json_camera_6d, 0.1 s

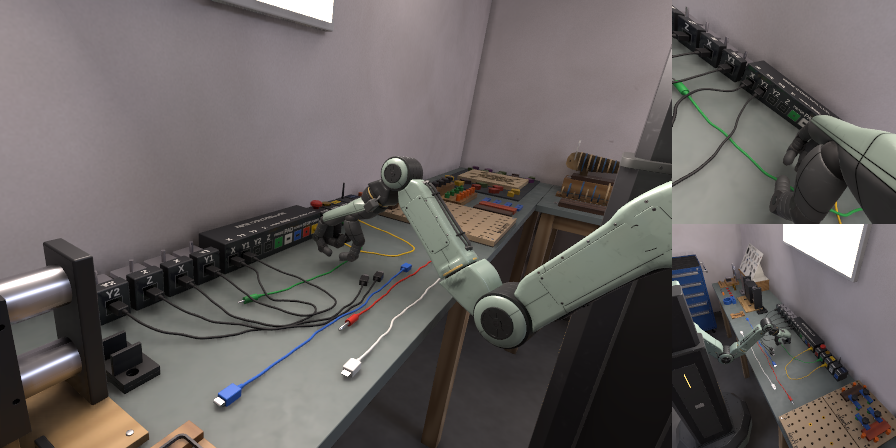R -1 83 966, -11 95 30, -83 -26 50, 8, tips 22 37 129, 24 76 131, 8 52 89, -13 48 80. Base. Camera 425, 9 -94 -33
{"arm": {"position": [-0.001, 0.083, 0.966], "rotation": [-0.552, 0.191, -0.811, -0.826, -0.257, 0.502], "gripper": 0.008, "thumb": [0.022, 0.037, 0.129], "index": [0.024, 0.076, 0.131], "middle": [0.008, 0.052, 0.089], "ring": [-0.013, 0.048, 0.080]}, "base": [0.000, 0.000, 0.000]}

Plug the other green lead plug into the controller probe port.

{"arm": {"position": [-0.003, 0.089, 0.969], "rotation": [-0.553, 0.189, -0.811, -0.825, -0.257, 0.503], "gripper": 0.005, "thumb": [0.023, 0.040, 0.128], "index": [0.024, 0.073, 0.130], "middle": [0.008, 0.052, 0.089], "ring": [-0.013, 0.048, 0.080]}, "base": [0.000, 0.000, 0.000]}
